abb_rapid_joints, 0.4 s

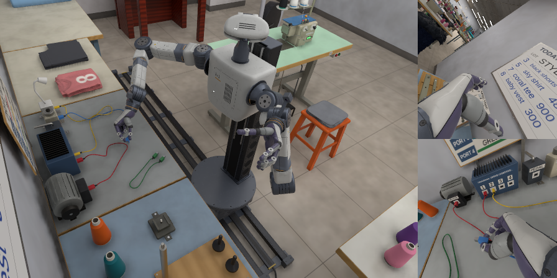R joints 76 64 -95 116 42 -34 125, 568 -166 874, 19 78 -59, 88 -41 -26, 2, tips 15 35 124, 16 58 126, 6 44 64, -10 42 57, -22 42 52. L joints 30 44 30 143 23 -89 114, 448 433 1268, 96 -23 13, -24 -97 1, 96, tips 15 12 123, 21 -106 124, 4 -106 125, -13 -107 122, -28 -104 102. Torso joints 619. Base. Camera 940 752 1851, -50 -50 -71, -76 65 8
T_ROB_R: MoveAbsJ [76.3,64.0,-94.5,116.1,41.7,-34.4,125.2], vmax, fine, tool0;
T_ROB_R: g_MoveTo 1.8;
T_ROB_R: Set_thumb [14.9,34.5,124.1];
T_ROB_R: Set_index [15.8,58.2,125.5];
T_ROB_R: Set_middle [6.5,44.5,64.2];
T_ROB_R: Set_ring [-10.4,41.7,57.1];
T_ROB_R: Set_little [-21.8,41.6,51.9];
T_ROB_L: MoveAbsJ [30.4,43.8,30.0,142.5,23.2,-89.0,113.9], vmax, fine, tool0;
T_ROB_L: g_MoveTo 96.0;
T_ROB_L: Set_thumb [15.0,12.0,123.1];
T_ROB_L: Set_index [21.1,-105.7,124.2];
T_ROB_L: Set_middle [4.0,-106.2,125.3];
T_ROB_L: Set_ring [-12.6,-106.9,121.5];
T_ROB_L: Set_little [-28.2,-104.4,102.2];
Set_torso [619.1];
Set_base [0.0,0.0,0.0];

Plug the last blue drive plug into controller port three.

T_ROB_R: MoveAbsJ [75.6,63.8,-92.6,110.5,53.8,-33.1,130.7], vmax, fine, tool0;
T_ROB_R: g_MoveTo 0.0;
T_ROB_R: Set_thumb [15.3,40.9,122.6];
T_ROB_R: Set_index [16.7,51.7,123.6];
T_ROB_R: Set_middle [6.4,44.4,64.2];
T_ROB_R: Set_ring [-10.6,41.9,57.0];
T_ROB_R: Set_little [-21.2,41.2,52.1];
Set_base [0.0,-0.2,0.0];
